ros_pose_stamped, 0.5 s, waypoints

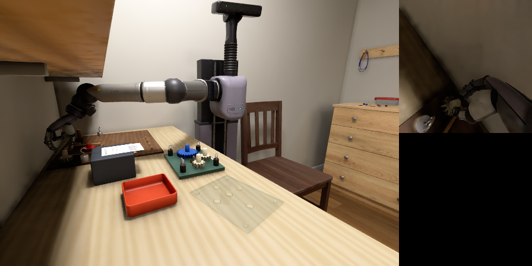R 237 -721 841, 0 0 -100, 24 -97 0, 26, tips 13 20 104, 20 58 105, 5 59 105, -8 34 55. Base. Camera 945 -478 1043, -92 32 -25, 33 95 0
pose: {position: {x: 0.2368, y: -0.7207, z: 0.8409}, orientation: {x: 0.993, y: 0.121, z: 0.001, w: 0.001}}
gripper: {position: 0.0256}
thumb: {thumb_x: 0.0125, thumb_y: 0.0203, thumb_z: 0.1044}
index: {index_x: 0.0197, index_y: 0.0585, index_z: 0.1050}
middle: {middle_x: 0.0053, middle_y: 0.0585, middle_z: 0.1053}
ring: {ring_x: -0.0081, ring_y: 0.0340, ring_z: 0.0552}
base: {forward: 0.0000, left: 0.0000, turn_left: 0.000}

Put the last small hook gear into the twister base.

pose: {position: {x: 0.2368, y: -0.7204, z: 0.8259}, orientation: {x: 0.993, y: 0.121, z: 0.000, w: 0.001}}
gripper: {position: 0.0192}
thumb: {thumb_x: 0.0127, thumb_y: 0.0245, thumb_z: 0.1041}
index: {index_x: 0.0197, index_y: 0.0559, index_z: 0.1055}
middle: {middle_x: 0.0052, middle_y: 0.0545, middle_z: 0.1051}
ring: {ring_x: -0.0081, ring_y: 0.0331, ring_z: 0.0552}
